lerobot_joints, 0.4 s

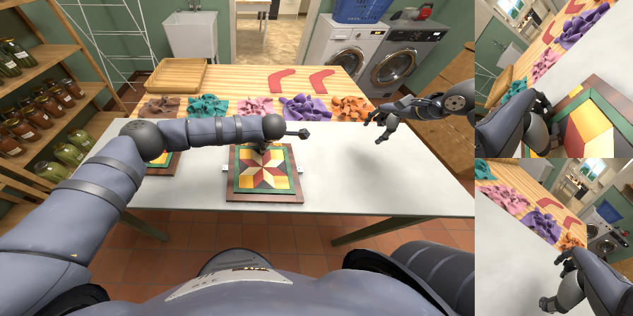R joints 117 96 -112 107 76 -61 21, 471 -512 122, 0 1 -100, 99 -13 0, 48, tips 15 4 124, 15 89 124, 7 44 74, -10 40 66, -22 39 60. L joints 79 -5 -92 83 43 -86 79, 521 -143 21, -1 10 -100, -99 15 2, 10, tips 18 -29 107, 17 -65 108, 6 -43 71, -10 -41 62, -21 -40 56. Torso joints 659. Camera 124 -8 502, 60 -6 -80, -11 -99 0
{"right_j1.pos": 117.5, "right_j2.pos": 96.1, "right_j3.pos": -111.9, "right_j4.pos": 107.0, "right_j5.pos": 76.4, "right_j6.pos": -61.1, "right_j7.pos": 21.4, "right_grip.pos": 50, "right_thumb_x.pos": 15.4, "right_thumb_y.pos": 3.8, "right_thumb_z.pos": 123.8, "right_index_x.pos": 14.9, "right_index_y.pos": 89.5, "right_index_z.pos": 124.4, "right_middle_x.pos": 6.5, "right_middle_y.pos": 43.5, "right_middle_z.pos": 73.8, "right_ring_x.pos": -9.8, "right_ring_y.pos": 40.2, "right_ring_z.pos": 65.8, "right_little_x.pos": -21.5, "right_little_y.pos": 39.1, "right_little_z.pos": 59.6, "left_j1.pos": 79.1, "left_j2.pos": -4.7, "left_j3.pos": -92.2, "left_j4.pos": 82.7, "left_j5.pos": 43.4, "left_j6.pos": -85.9, "left_j7.pos": 79.4, "left_grip.pos": 11, "left_thumb_x.pos": 17.5, "left_thumb_y.pos": -29.1, "left_thumb_z.pos": 106.6, "left_index_x.pos": 17.4, "left_index_y.pos": -65.2, "left_index_z.pos": 108.1, "left_middle_x.pos": 6.4, "left_middle_y.pos": -43.4, "left_middle_z.pos": 71.3, "left_ring_x.pos": -9.8, "left_ring_y.pos": -41.0, "left_ring_z.pos": 62.2, "left_little_x.pos": -21.2, "left_little_y.pos": -39.6, "left_little_z.pos": 56.3, "t1.pos": 659.0}

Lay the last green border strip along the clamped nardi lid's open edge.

{"right_j1.pos": 117.5, "right_j2.pos": 96.1, "right_j3.pos": -111.9, "right_j4.pos": 107.0, "right_j5.pos": 76.4, "right_j6.pos": -61.1, "right_j7.pos": 21.5, "right_grip.pos": 50, "right_thumb_x.pos": 15.4, "right_thumb_y.pos": 4.4, "right_thumb_z.pos": 123.9, "right_index_x.pos": 15.2, "right_index_y.pos": 89.3, "right_index_z.pos": 124.2, "right_middle_x.pos": 6.5, "right_middle_y.pos": 43.1, "right_middle_z.pos": 73.6, "right_ring_x.pos": -9.8, "right_ring_y.pos": 40.3, "right_ring_z.pos": 65.6, "right_little_x.pos": -21.1, "right_little_y.pos": 39.1, "right_little_z.pos": 59.0, "left_j1.pos": 80.8, "left_j2.pos": -3.1, "left_j3.pos": -90.3, "left_j4.pos": 85.4, "left_j5.pos": 44.8, "left_j6.pos": -88.0, "left_j7.pos": 78.8, "left_grip.pos": 33, "left_thumb_x.pos": 14.5, "left_thumb_y.pos": -13.3, "left_thumb_z.pos": 113.6, "left_index_x.pos": 14.4, "left_index_y.pos": -85.3, "left_index_z.pos": 118.2, "left_middle_x.pos": 6.4, "left_middle_y.pos": -43.4, "left_middle_z.pos": 74.3, "left_ring_x.pos": -9.8, "left_ring_y.pos": -41.0, "left_ring_z.pos": 64.2, "left_little_x.pos": -21.5, "left_little_y.pos": -39.5, "left_little_z.pos": 59.4, "t1.pos": 659.0}
